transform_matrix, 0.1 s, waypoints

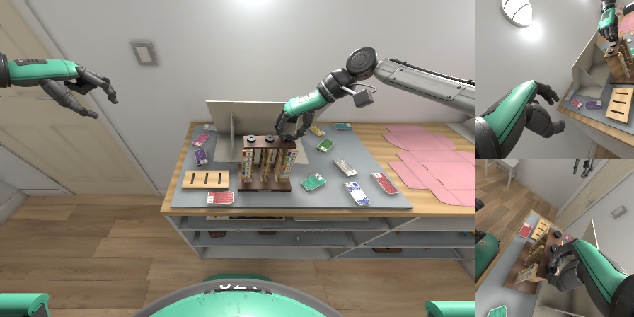R 477 -160 231, 0 0 -100, 15 99 0, 20, tips 14 31 124, 24 67 125, 6 66 125, -10 40 62, -21 39 56. L 466 341 337, 26 -22 -94, -71 61 -34, 42, tips 15 -18 125, 24 -76 126, 6 -76 125, -10 -40 66, -21 -39 60. Base. Head 0 45. Camera 100 0 540, 68 0 -74, 0 -100 0
right matrix: -0.988 0.153 0.002 0.477 0.153 0.988 0.002 -0.160 -0.002 0.003 -1.000 0.231; gripper: 0.020; thumb: 0.014 0.031 0.124; index: 0.024 0.067 0.125; middle: 0.006 0.066 0.125; ring: -0.010 0.040 0.062; little: -0.021 0.039 0.056
left matrix: -0.649 -0.714 0.263 0.466 -0.761 0.611 -0.218 0.341 -0.005 -0.341 -0.940 0.337; gripper: 0.042; thumb: 0.015 -0.018 0.125; index: 0.024 -0.076 0.126; middle: 0.006 -0.076 0.125; ring: -0.010 -0.040 0.066; little: -0.021 -0.039 0.060
base: 0.000 0.000 0.000
head: 0.001 0.785

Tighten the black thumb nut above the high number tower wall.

right matrix: -0.585 0.811 0.002 0.476 0.811 0.585 0.003 -0.158 0.002 0.003 -1.000 0.231; gripper: 0.005; thumb: 0.016 0.041 0.121; index: 0.023 0.060 0.123; middle: 0.006 0.061 0.123; ring: -0.009 0.041 0.057; little: -0.021 0.041 0.052
left matrix: -0.649 -0.714 0.264 0.466 -0.761 0.612 -0.215 0.341 -0.008 -0.341 -0.940 0.336; middle: 0.006 -0.075 0.125; little: -0.021 -0.040 0.059
base: 0.000 0.001 -0.001
head: -0.004 0.785
